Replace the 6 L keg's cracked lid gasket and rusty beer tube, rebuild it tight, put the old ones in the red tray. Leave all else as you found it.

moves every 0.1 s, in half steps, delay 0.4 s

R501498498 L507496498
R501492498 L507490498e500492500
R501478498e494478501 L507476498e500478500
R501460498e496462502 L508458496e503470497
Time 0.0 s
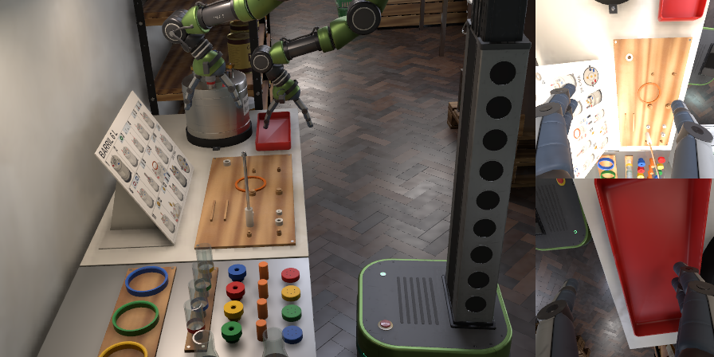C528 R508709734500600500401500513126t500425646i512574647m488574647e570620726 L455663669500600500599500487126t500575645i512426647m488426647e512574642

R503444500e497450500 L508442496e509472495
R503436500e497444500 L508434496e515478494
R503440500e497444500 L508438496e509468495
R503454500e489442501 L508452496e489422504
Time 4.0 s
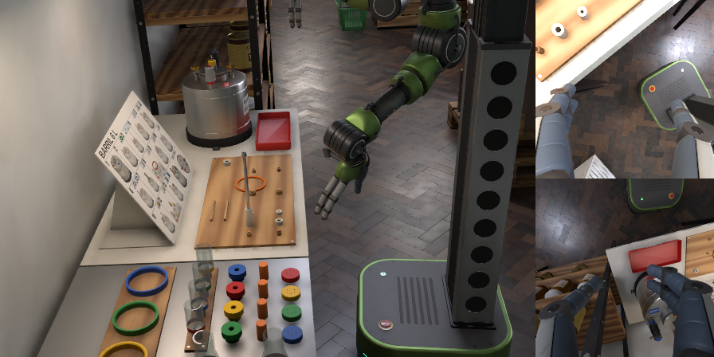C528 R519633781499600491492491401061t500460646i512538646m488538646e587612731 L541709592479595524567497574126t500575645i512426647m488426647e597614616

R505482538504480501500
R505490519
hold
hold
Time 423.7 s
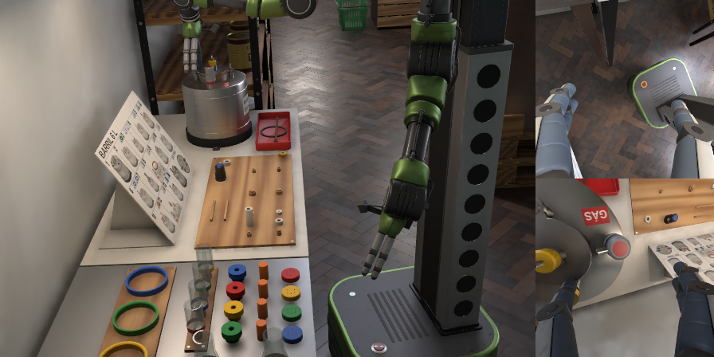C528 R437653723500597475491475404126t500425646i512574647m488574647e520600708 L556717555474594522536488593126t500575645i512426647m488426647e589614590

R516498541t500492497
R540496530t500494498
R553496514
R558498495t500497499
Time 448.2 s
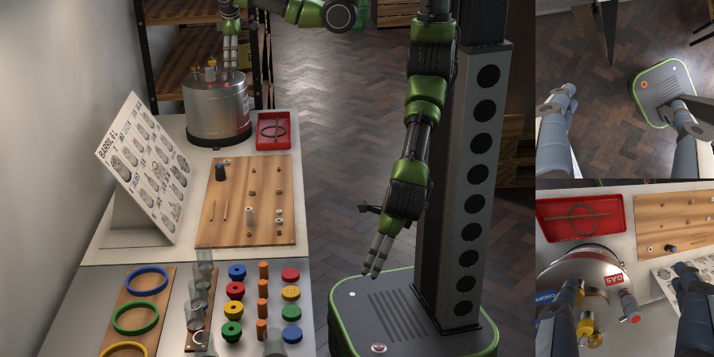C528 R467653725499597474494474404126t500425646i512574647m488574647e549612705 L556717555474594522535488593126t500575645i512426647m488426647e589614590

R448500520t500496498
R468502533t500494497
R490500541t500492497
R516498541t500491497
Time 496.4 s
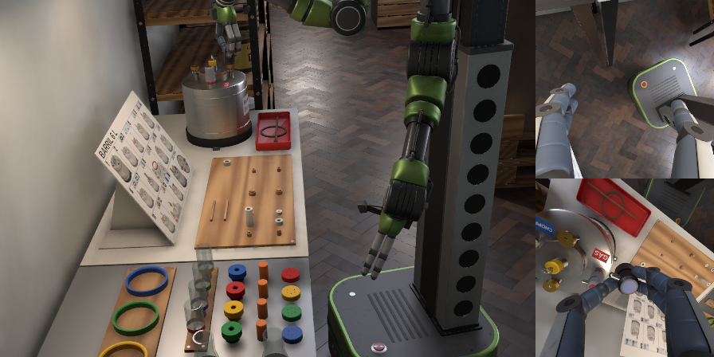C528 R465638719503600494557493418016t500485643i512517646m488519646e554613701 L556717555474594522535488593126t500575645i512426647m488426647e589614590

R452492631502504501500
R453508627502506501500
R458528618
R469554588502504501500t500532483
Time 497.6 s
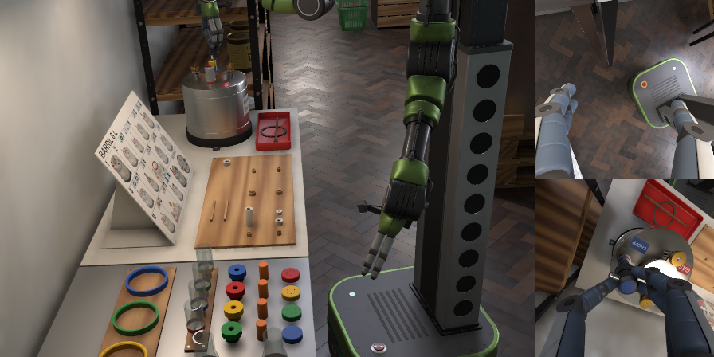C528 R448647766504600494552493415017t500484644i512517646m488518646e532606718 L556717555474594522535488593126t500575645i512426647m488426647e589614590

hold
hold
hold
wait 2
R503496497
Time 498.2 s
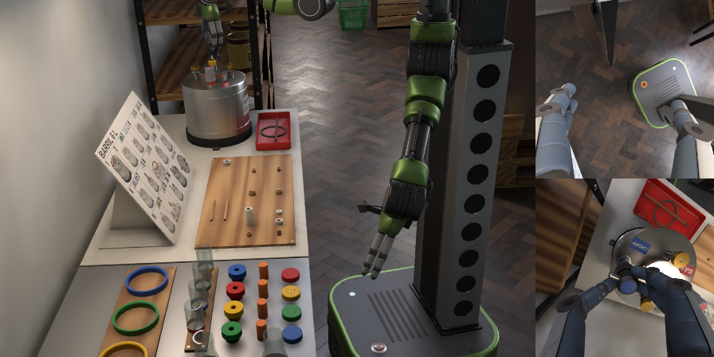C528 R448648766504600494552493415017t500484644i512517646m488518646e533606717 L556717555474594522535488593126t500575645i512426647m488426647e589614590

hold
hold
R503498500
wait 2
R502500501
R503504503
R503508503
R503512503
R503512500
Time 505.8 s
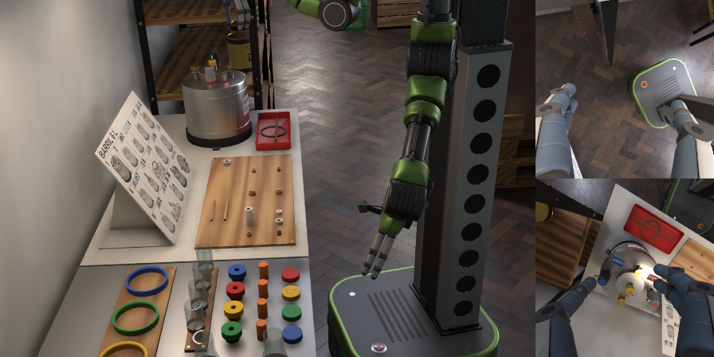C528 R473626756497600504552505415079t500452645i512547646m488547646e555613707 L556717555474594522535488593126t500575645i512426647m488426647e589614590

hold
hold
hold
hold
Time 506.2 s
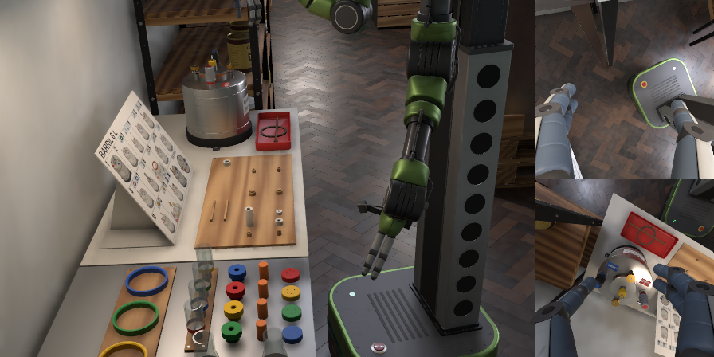C528 R479624754496600506552507415079t500452645i512547646m488547646e558614705 L556717555474594522535488593126t500575645i512426647m488426647e589614590

hold
hold
hold
hold
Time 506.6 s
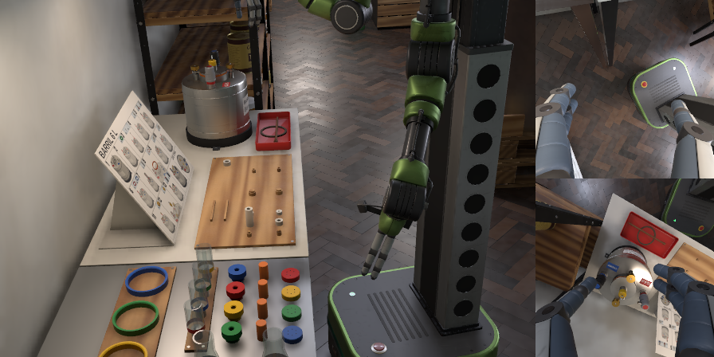C528 R479624754496600506551507414079t500452645i512547646m488547646e558614705 L556717555474594522535488593126t500575645i512426647m488426647e589614590

hold
hold
hold
hold
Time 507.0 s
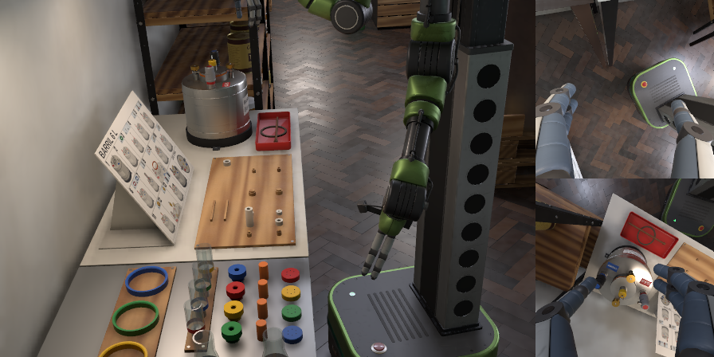C528 R479624754496600506551507414079t500452645i512547646m488547646e558614705 L556717555474594522535488593126t500575645i512426647m488426647e589614590

hold
hold
hold
hold
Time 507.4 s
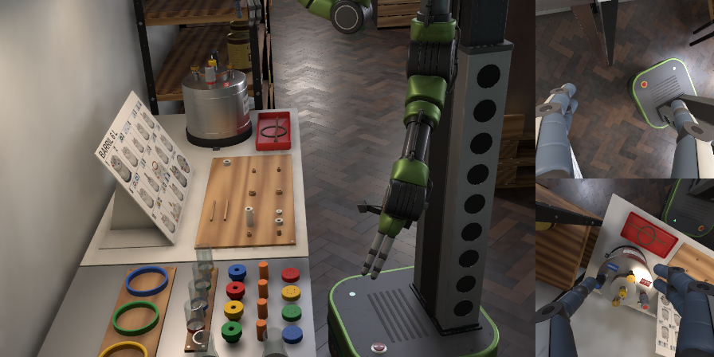C528 R479624754496600506551507414079t500452645i512547646m488547646e558614705 L556717555474594522535488593126t500575645i512426647m488426647e589614590

done
